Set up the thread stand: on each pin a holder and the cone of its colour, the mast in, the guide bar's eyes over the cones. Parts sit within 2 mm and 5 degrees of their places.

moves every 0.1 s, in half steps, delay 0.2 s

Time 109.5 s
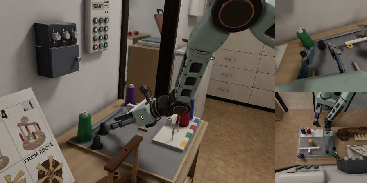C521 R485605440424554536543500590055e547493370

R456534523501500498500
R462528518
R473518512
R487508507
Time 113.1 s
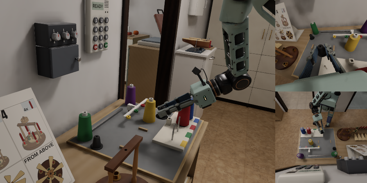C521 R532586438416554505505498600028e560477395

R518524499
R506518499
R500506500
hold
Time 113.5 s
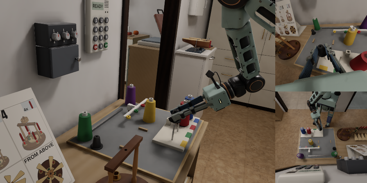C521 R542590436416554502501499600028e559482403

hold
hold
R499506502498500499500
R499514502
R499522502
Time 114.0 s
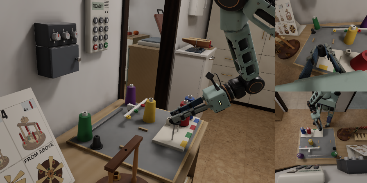C521 R542590437416554502501498600028e559482403

R502530501
R500540500
R500548500
R500550500
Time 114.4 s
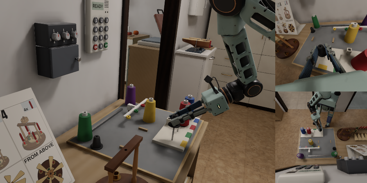C521 R542594437416554501501499600028e558486405

R500548500
R500540500
R502530501e491532505
R500520500
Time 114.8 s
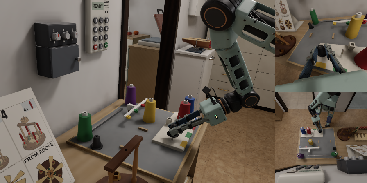C521 R542606437416554501501499600028e555499411

R500512500
hold
hold
hold
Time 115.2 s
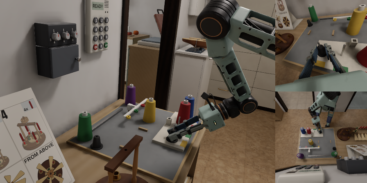C521 R542610437416554501501499600028e554502411

R500500500500500500516
hold
hold
hold
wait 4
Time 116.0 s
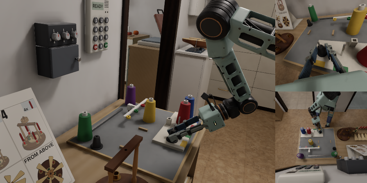C521 R542610437416554501501499600038e554502411

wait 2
R496484499500500500511
R488468496
R466460488500502500500
R444458481500504500500
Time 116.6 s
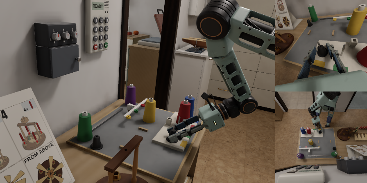C521 R541608437416554501501499600051e554498409

R426464474500508500500
R414474470500514500500
R408484468501516498500
R408492468501518498500
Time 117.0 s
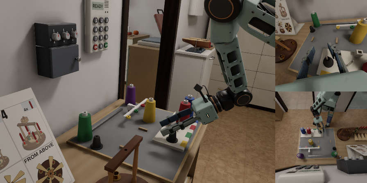C521 R530600433416554504504499600055e555488399

R410500469500518500500
R411506467500516500500
R408512468500516500500
R410518469500516500500
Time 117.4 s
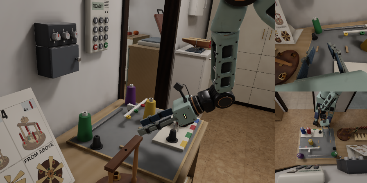C521 R508598425418555516518499598055e555480378

R418522475500514500500e481530431
R430522482500510500500e480536438
R449518490e486528466
R470514499
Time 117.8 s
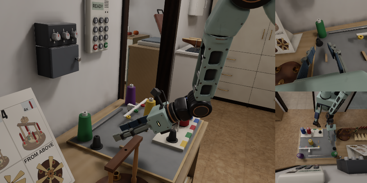C521 R491602419420555523528500596055e553483368

R485506503
hold
hold
hold
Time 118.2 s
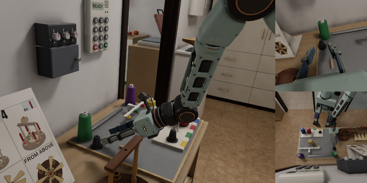C521 R483605417420555525530500595055e550487364

hold
R488510506
R473522509501500498500
R458532515
R451536517
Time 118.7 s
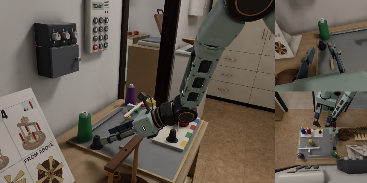C521 R481606418420555525530500595055e549490364

R460530514
R474518507
R486508504
hold
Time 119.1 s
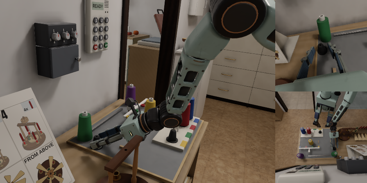C521 R472613421421556525530499595055e546497366

hold
R500500500
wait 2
R500500500500500500462
hold
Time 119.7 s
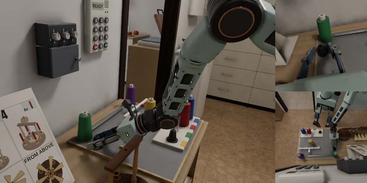C521 R471613422421556525530499595055e546498366

hold
hold
hold
hold
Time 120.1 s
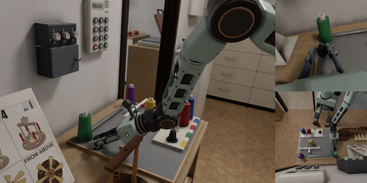C521 R471613422421556525530499595029e546498366

hold
hold
hold
hold
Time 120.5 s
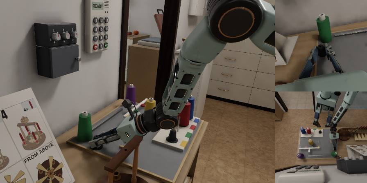C521 R471613422421556525530499595028e546498366

R504484501
R513466506
R537452514
R561450523500498500500
R579450530
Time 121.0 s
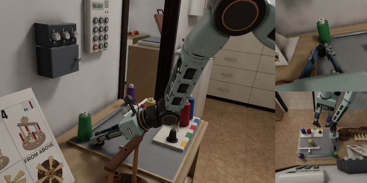C521 R475607423421556526530499595028e548492367

R588454534e528448538
R589460536500498500500e527454542
R592464538
R594466537500498500500
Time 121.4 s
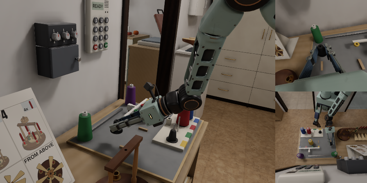C521 R491598429421555525529499596028e552483371

R595468538499498502500
R595474538
R597476539500498500500
R598480537500496500500
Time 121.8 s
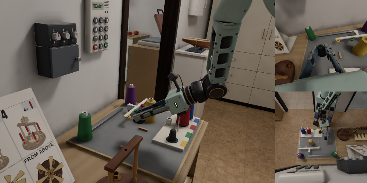C521 R513590438420555524528499596028e559474383

R595484538
R598488540
R595492538500498500500
R585500532
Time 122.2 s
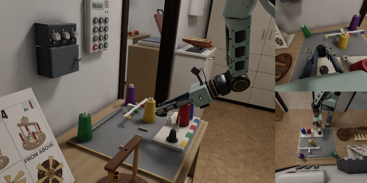C521 R535587447419555522526499597028e563473396

R568508527
R542518518
R517522508
R503516502
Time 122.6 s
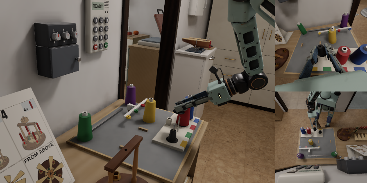C521 R549587453419555522525499597028e565476406

R500506500
hold
hold
hold
R499506502
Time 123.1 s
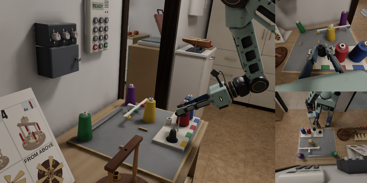C521 R550590453419555522525499597028e565480410

R499514502
R499524502
R500530500500500497500
R500540500
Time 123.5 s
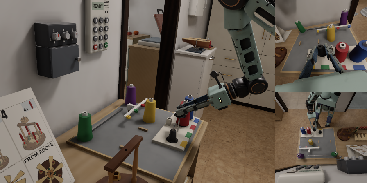C521 R550592453419555522525499597028e564481411

R500546500
R500550500
R500548500
R500540500500500500500
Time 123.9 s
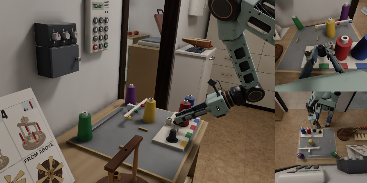C521 R549601453420556522525499597028e562489414

R500530500
R500518500
R500512500
hold
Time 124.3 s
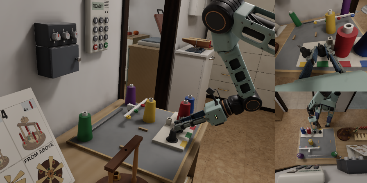C521 R549609453420555522525499597028e560498418

hold
hold
R500500500500500500512
hold
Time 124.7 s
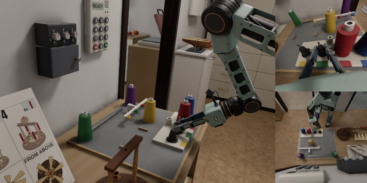C521 R549610453420556522525499597028e560499419

hold
hold
hold
hold
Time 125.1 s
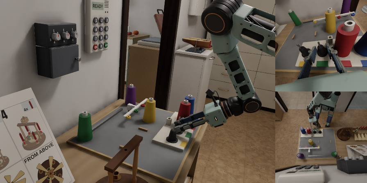C521 R549610453420556522525499597040e560499419

R498484499
R494464498
R481446492
R462438487
R439444480500502500500
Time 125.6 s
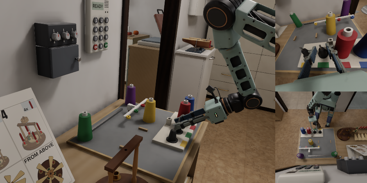C521 R548603453420556521525499597040e560492415

R422458473
R408470470500504503500
R407482469500504503500
R405490468500504503500
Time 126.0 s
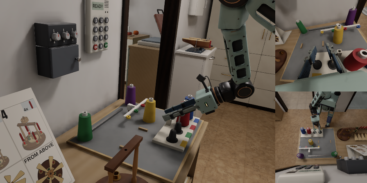C521 R534594448420556522526499597040e561480403

R405490468502504501500
R404490467502504501500
R405490468
R404490469500504503500
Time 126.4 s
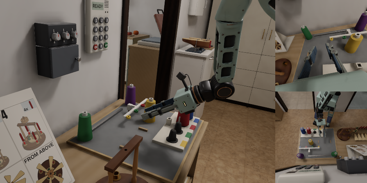C521 R514591441420554525529499596040e560475389

R406490471
R405492468500504500500
R407492469500504500500
R413496474
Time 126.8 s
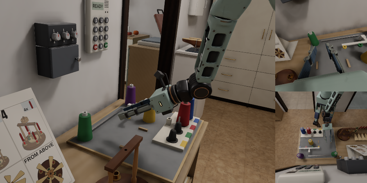C521 R493590434420553527531499595040e559474378

R425500481502502501500
R445504492
R464504497
R486504502
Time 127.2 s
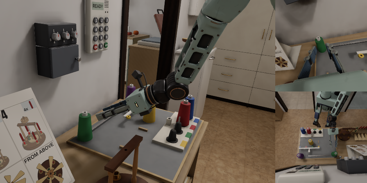C521 R474589428420553529534499594040e556477370

hold
R500500500
hold
hold
R500500500500500500526
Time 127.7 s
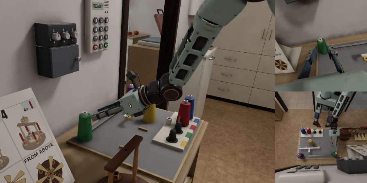C521 R472590428420553529534499594040e555479370

hold
hold
hold
hold
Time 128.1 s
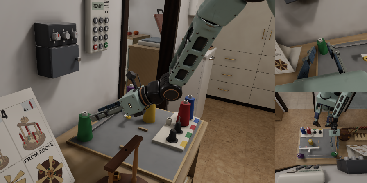C521 R472590428420553529534499594055e555479370

hold
R492504504
R477516510
R459528516
